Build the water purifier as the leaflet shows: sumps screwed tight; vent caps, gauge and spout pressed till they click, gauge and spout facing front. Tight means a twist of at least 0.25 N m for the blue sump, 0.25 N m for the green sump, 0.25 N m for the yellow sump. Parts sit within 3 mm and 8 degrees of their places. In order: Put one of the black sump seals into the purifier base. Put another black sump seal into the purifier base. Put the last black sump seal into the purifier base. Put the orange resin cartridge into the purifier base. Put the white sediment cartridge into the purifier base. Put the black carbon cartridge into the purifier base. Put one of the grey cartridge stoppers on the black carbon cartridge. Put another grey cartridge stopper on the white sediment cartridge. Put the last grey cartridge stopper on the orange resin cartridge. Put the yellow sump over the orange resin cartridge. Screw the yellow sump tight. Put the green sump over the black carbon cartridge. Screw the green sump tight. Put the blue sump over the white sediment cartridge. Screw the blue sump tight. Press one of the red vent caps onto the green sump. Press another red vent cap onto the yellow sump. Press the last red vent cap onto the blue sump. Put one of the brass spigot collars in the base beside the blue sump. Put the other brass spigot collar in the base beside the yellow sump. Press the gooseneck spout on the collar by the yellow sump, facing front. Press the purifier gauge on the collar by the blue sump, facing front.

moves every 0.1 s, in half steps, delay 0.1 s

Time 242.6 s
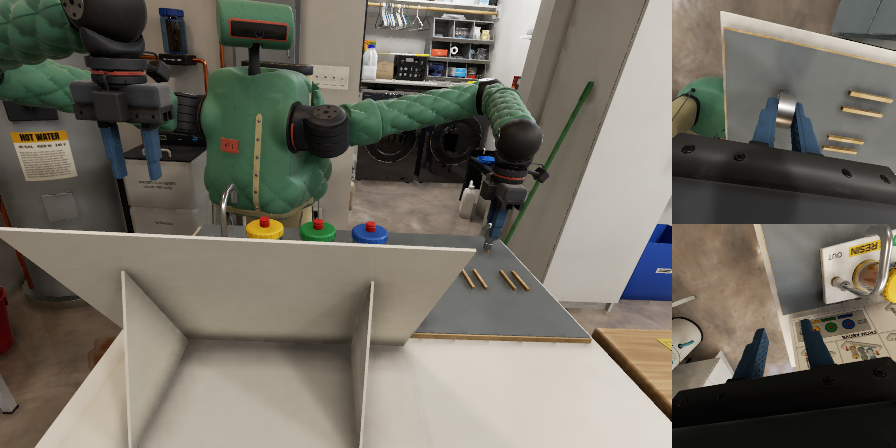C526 R428543380500600501600500502040e320512442 L596585436500600500498500400017e625520559

R499498503 L455422465e517514434
L439442448500498500500
L427462436
L419476433
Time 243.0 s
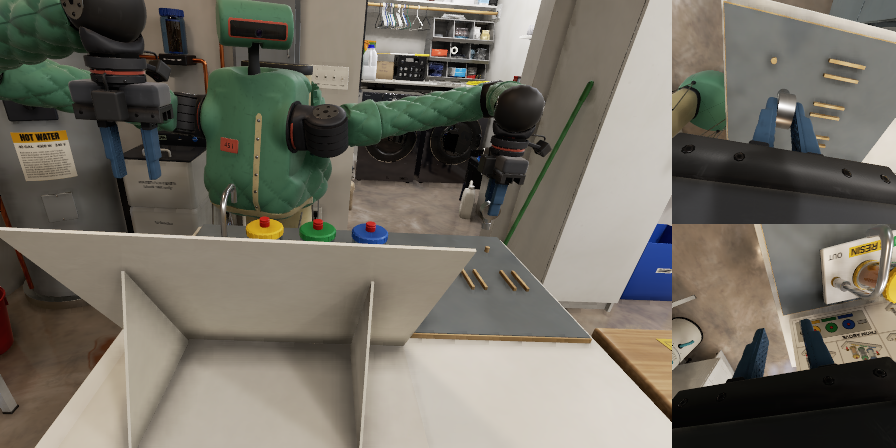C526 R428543380500600501600500502040e320512441 L585569426500600500498500400017e628522542

L417488433
L418496435498498501500
L417502433
L418506435500498500500
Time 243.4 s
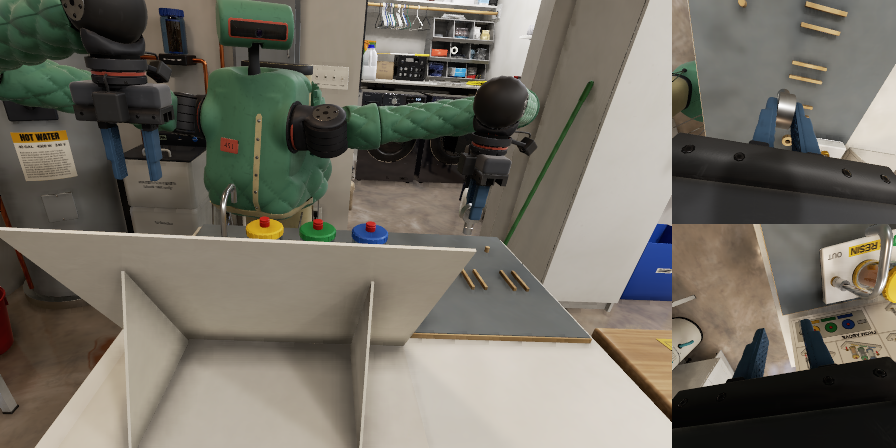C526 R428543380500600501600500502040e320512441 L568567411500600500499500400017e630530517

L416508431500498500500
L419508433
L416508431
L420506436
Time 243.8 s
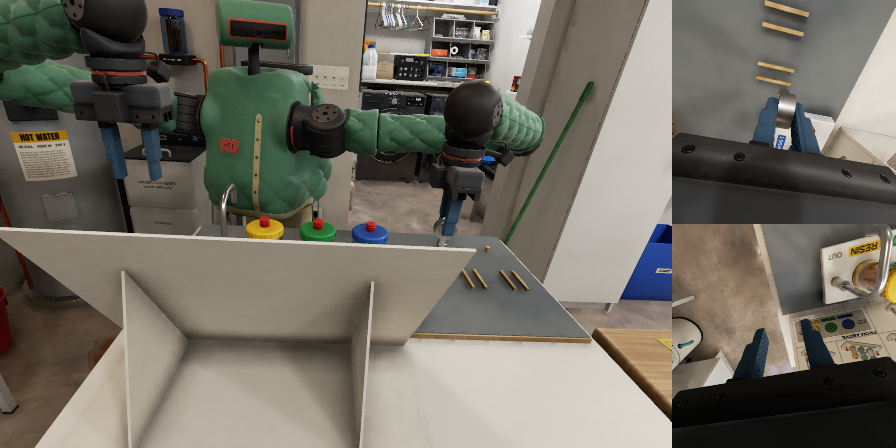C526 R428543380500600501600500502040e320512441 L550570395500600500500500400017e626545488

L427506442500498500500
L437504451e461550404
L455502465e469532433
L472498480
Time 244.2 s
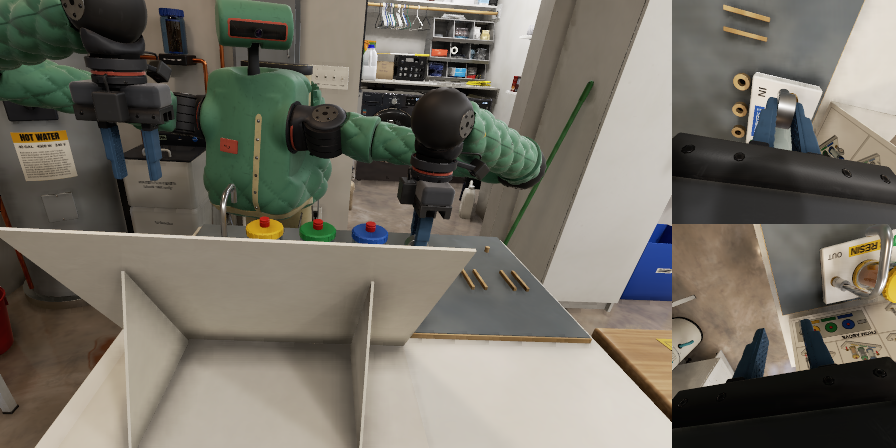C526 R428544380500600501600500502040e320512442 L536572383500600501501501400017e618555469

L486498493
hold
hold
L499502503
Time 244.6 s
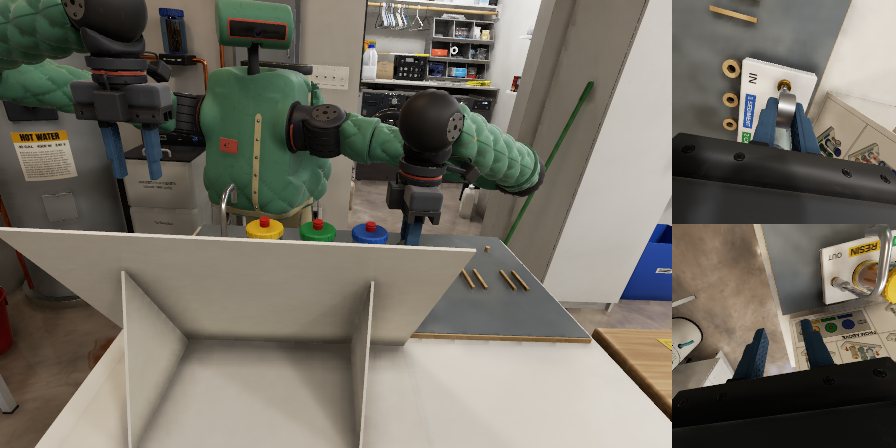C526 R428543380500600500600500502040e320511442 L533572381499600500501500400017e617556466

L498510501
L498512501
L499510503
L500508504
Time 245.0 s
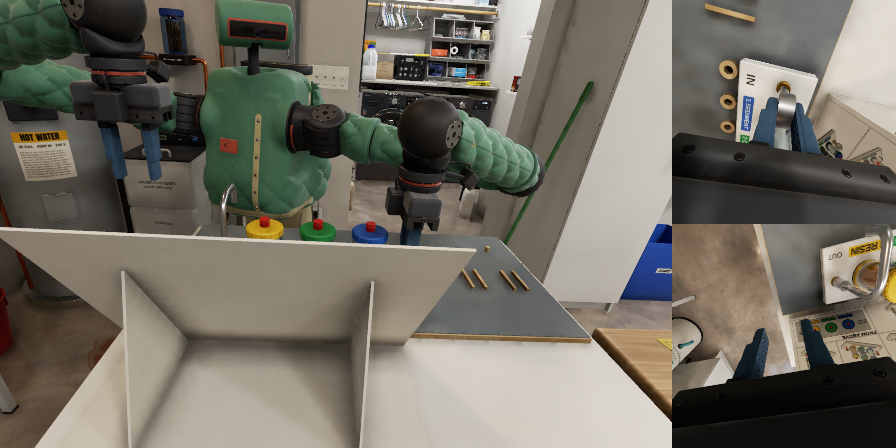C526 R428543380500600501600500502040e320511442 L533575380499600500501500400017e617556467

L498508505
L497502503
hold
hold
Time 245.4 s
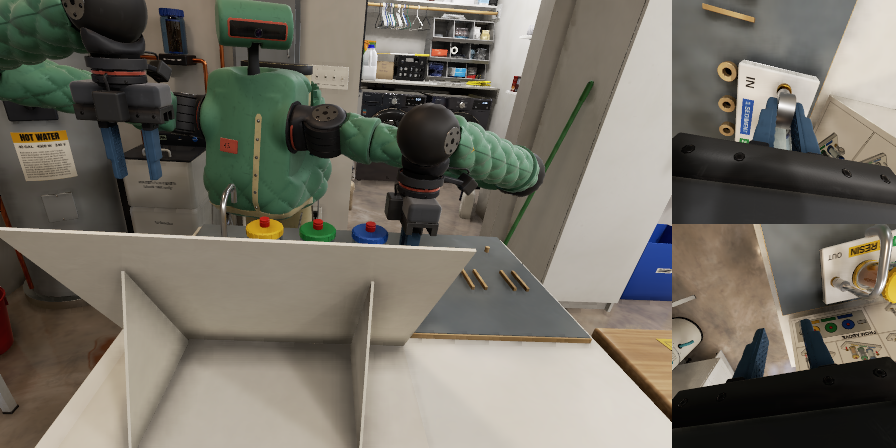C526 R428543380500600501600500502040e320511442 L533577381500600500501500400017e618556468

L499506503
L499514503
L499516503
L499516503
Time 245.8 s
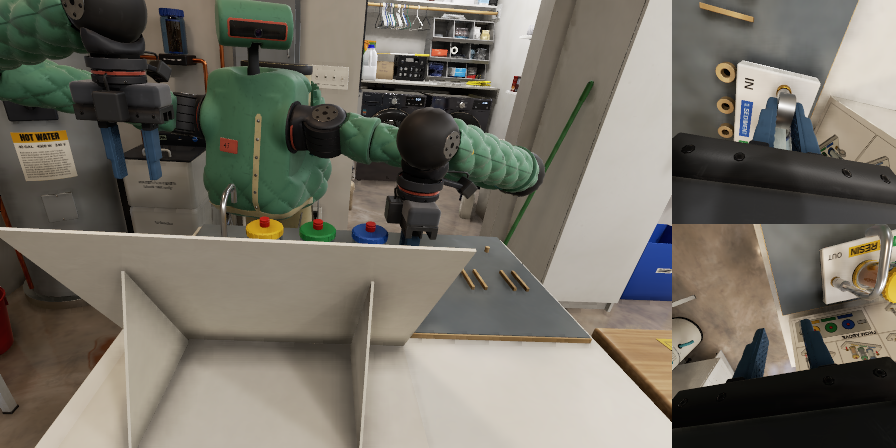C526 R428543380500600500600500502040e320511442 L533578381499600500501500400017e618556468

L499518503
L498516501
L499508503
L499502503
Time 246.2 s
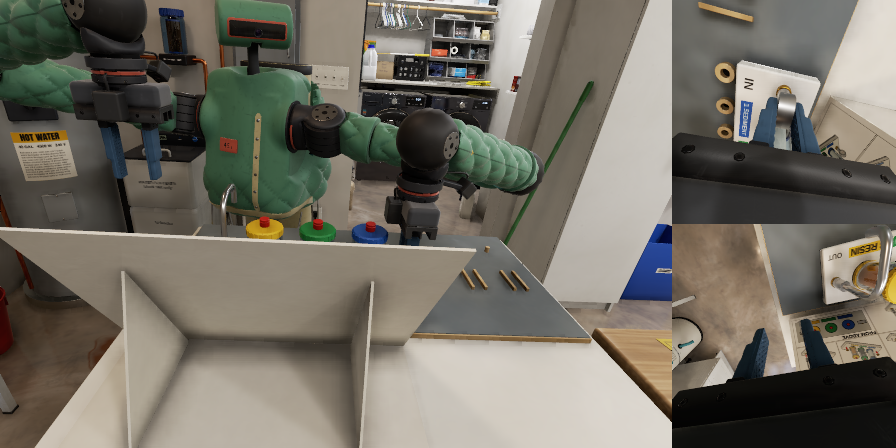C526 R428543380500600500600500502040e320512441 L533578381499600500501500400017e618556468

hold
L499500503
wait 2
L499494503
L499488503
